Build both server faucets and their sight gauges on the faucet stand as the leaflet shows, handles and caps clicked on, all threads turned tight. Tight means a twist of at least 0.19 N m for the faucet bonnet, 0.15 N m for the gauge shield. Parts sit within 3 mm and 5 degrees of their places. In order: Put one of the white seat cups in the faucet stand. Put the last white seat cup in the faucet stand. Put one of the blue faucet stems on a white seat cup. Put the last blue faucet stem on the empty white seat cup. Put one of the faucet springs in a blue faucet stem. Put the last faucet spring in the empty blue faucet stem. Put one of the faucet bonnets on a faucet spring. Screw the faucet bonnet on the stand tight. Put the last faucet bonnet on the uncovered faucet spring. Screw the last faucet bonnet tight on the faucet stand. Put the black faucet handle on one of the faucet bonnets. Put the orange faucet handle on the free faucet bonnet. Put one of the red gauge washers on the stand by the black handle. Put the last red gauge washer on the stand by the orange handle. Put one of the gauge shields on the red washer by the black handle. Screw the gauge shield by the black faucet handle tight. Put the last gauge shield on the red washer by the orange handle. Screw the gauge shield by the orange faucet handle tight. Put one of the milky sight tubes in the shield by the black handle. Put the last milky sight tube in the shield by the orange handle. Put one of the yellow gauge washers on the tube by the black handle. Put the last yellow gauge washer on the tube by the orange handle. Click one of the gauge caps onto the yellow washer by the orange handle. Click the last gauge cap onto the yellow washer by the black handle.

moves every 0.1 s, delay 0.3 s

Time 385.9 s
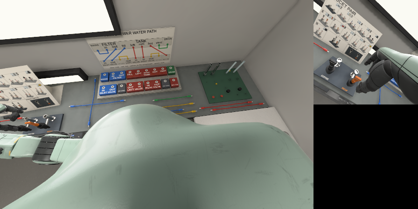C565 R320632288500600500487500599060t519503651i526615652m507550609r487549579e409606252

hold
R511499508501500501500t501501500i500499500
R523499516502500501500t500505501i499495501
R534499523502500500500t500508501i500492501
R540498528503500500500t500510501i500491501
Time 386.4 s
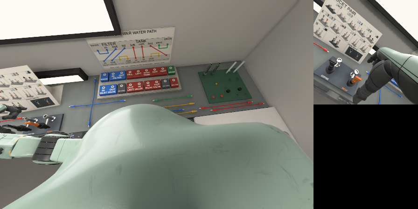C565 R320632288500600500487500599082t519487647i520625648m508552590r487549579e409606252

R546498533504500500500t500510500i500490500
R550498535505500500500t500510500i500490500
R553498537505501500500t500510500i500490500
R556498539505501500500t500509498i500490496
R558498540505501500500t500510493i500490491
